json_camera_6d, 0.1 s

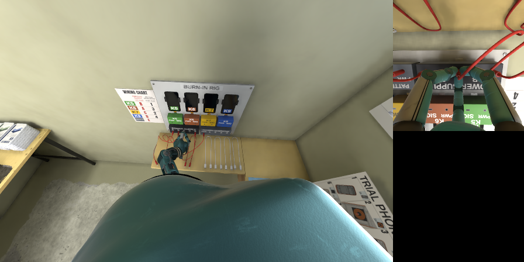R -85 23 882, 9 -64 76, -84 -46 -28, 5, tips 0 -10 151, 10 6 151, -9 5 148. Base. Head -30 57. Camera 855, 0 -54 -84
{"arm": {"position": [-0.085, 0.023, 0.882], "rotation": [-0.532, 0.616, 0.581, -0.841, -0.461, -0.282], "gripper": 0.005, "thumb": [0.000, -0.010, 0.151], "index": [0.010, 0.006, 0.151], "middle": [-0.009, 0.005, 0.148]}, "base": [0.000, 0.000, 0.000], "head": [-0.516, 1.001]}

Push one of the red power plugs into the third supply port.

{"arm": {"position": [-0.084, 0.013, 0.890], "rotation": [-0.534, 0.617, 0.578, -0.840, -0.463, -0.281], "gripper": 0.012, "thumb": [0.000, 0.010, 0.139], "index": [-0.016, -0.009, 0.131], "middle": [0.011, -0.006, 0.134]}, "base": [0.000, 0.000, -0.001], "head": [-0.515, 1.000]}
